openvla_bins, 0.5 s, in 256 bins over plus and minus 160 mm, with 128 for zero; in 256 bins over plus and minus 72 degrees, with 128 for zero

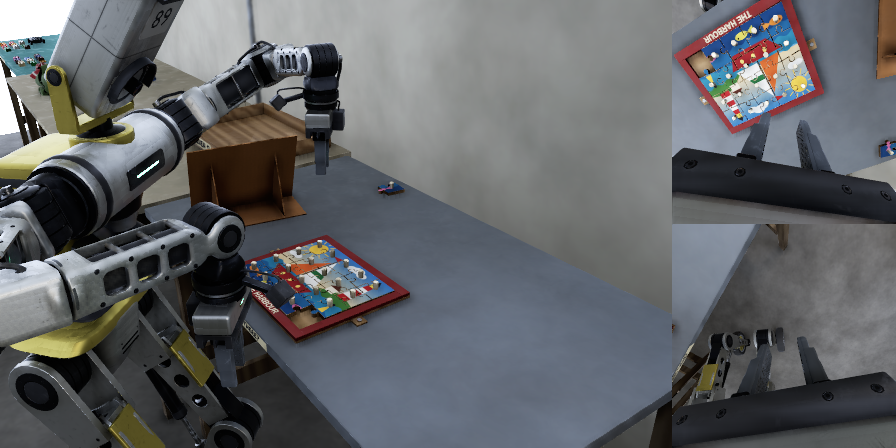R -140 195 864, 4 90 44, -10 44 -89, 34. L -28 -120 1282, 1 90 44, 11 -44 89, 34. Base. Camera 1486, -4 -90 -44

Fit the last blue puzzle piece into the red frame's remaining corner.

128 128 128 128 128 128 79 170 120 225 132 162 152 79 128 128 128
